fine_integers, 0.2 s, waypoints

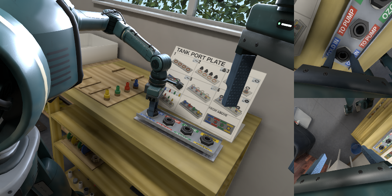R 383 -290 1226, 0 0 -100, 0 100 0, 110. L 429 242 908, 0 0 -100, -52 -86 0, 43. Base. Camera 198 -449 1341, 24 85 -46, 97 -20 13
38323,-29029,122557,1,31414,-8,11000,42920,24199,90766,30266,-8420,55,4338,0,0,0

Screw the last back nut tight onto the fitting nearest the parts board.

38309,-29052,122563,1,31412,-2,11000,42848,24118,90779,30237,-8412,184,5539,-10,3,0
